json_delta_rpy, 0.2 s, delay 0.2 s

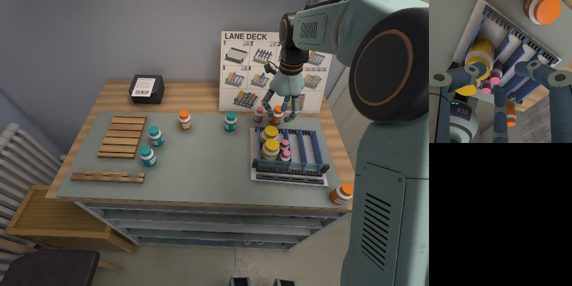R 533 25 1019, -10 -7 -99, 3 -100 7, 42, tips 0 -29 147, 25 14 146, -25 14 147. Base. Head 3 54. Camera 46 214 1512, 59 3 -81, 5 -100 0

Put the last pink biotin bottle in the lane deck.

{"arm": {"position": {"x": 12.5, "y": 5.5, "z": -2.1}, "rotation": {"roll": -0.5, "pitch": -1.5, "yaw": 15.5}}}
